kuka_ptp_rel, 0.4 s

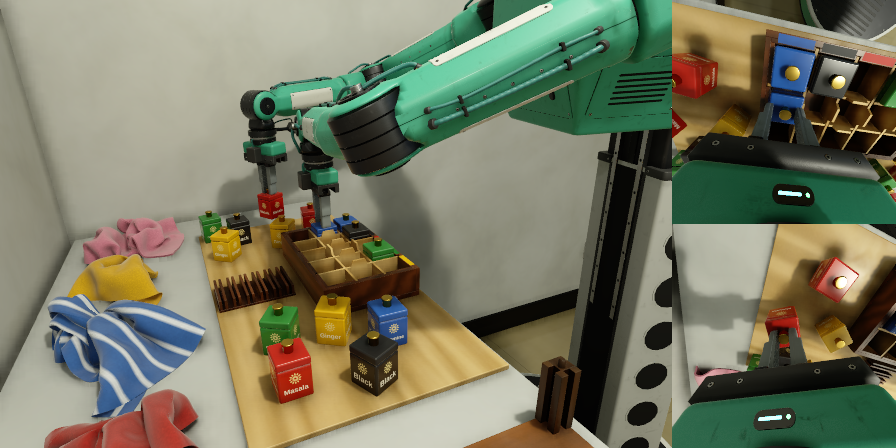R joints 59 47 -67 86 69 -88 -11, 637 -338 884, 0 0 -100, -72 69 0, 15. L joints 67 -4 -91 77 68 -85 99, 509 -164 853, 0 0 -100, -29 96 0, 32. Torso joints 695. Base. Camera 527 753 1187, -5 -93 -35, -100 7 -6

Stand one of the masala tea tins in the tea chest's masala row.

R: PTP_REL {A1 0.90, A2 0.53, A3 1.97, A4 10.69, A5 1.10, A6 -5.76, A7 13.60}
R: GRIP(0.0)
L: PTP_REL {A1 1.37, A2 2.59, A3 1.47, A4 3.68, A5 0.92, A6 -1.50, A7 -1.11}
